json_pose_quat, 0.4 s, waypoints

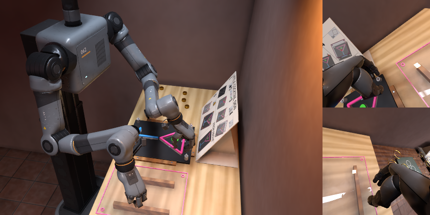R 475 -356 145, -24 18 -96, 78 -55 -30, 38, tips 17 17 124, 26 71 125, 6 72 125, -13 40 67. L 538 -28 105, -19 -6 -98, -94 -27 20, 29, tips 17 -24 123, 26 -70 124, 6 -69 124, -13 -40 67. Base. Camera 798 -937 1006, -29 75 -59, 93 37 1
{"right": {"position": [0.475, -0.356, 0.145], "rotation": [0.136, -0.879, -0.453, 0.064], "gripper": 0.038, "thumb": [0.017, 0.017, 0.124], "index": [0.026, 0.071, 0.125], "middle": [0.006, 0.072, 0.125], "ring": [-0.013, 0.040, 0.067]}, "left": {"position": [0.538, -0.028, 0.105], "rotation": [0.081, 0.796, -0.597, -0.060], "gripper": 0.029, "thumb": [0.017, -0.024, 0.123], "index": [0.026, -0.070, 0.124], "middle": [0.006, -0.069, 0.124], "ring": [-0.013, -0.040, 0.067]}, "base": [0.000, 0.000, 0.000]}

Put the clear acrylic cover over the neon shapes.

{"right": {"position": [0.471, -0.367, 0.132], "rotation": [0.201, -0.903, -0.371, 0.078], "gripper": 0.030, "thumb": [0.017, 0.024, 0.123], "index": [0.026, 0.068, 0.125], "middle": [0.006, 0.069, 0.124]}, "left": {"position": [0.525, -0.047, 0.106], "rotation": [0.153, 0.859, -0.480, -0.087], "index": [0.026, -0.069, 0.124], "middle": [0.006, -0.070, 0.124]}}
